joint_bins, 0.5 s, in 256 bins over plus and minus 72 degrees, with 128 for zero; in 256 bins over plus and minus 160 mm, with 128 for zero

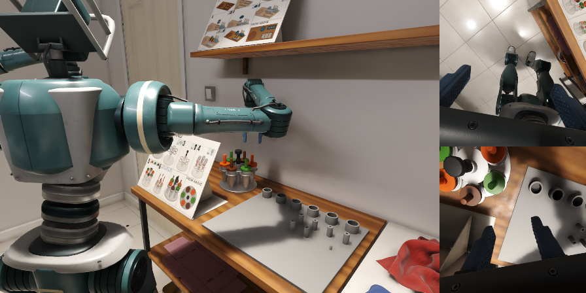R joints 72 76 -57 90 -95 105 -156, 430 -481 255, 0 0 -100, -20 -98 0, 50. L joints 123 49 -87 123 125 -101 78, 309 170 389, 0 0 -100, 0 -100 0, 110. Torso joints 471. Base. Camera -552 -432 511, 96 8 -28, 8 -100 -1

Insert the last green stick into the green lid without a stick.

128 132 129 131 130 130 128 116 128 128 128 128 128 128 128 255 128 128 128 128
